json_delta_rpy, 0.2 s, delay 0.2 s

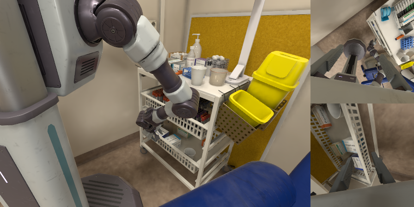R 420 -278 421, 43 -31 -85, -64 56 -53, 50. L 499 -54 1145, 0 0 -100, 0 -100 0, 104. Camera -340 -365 1064, 88 13 -46, 16 -99 2

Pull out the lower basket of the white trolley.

{"right": {"position": {"x": 19.7, "y": -17.2, "z": -27.5}, "rotation": {"roll": -0.4, "pitch": -0.3, "yaw": -0.2}}}
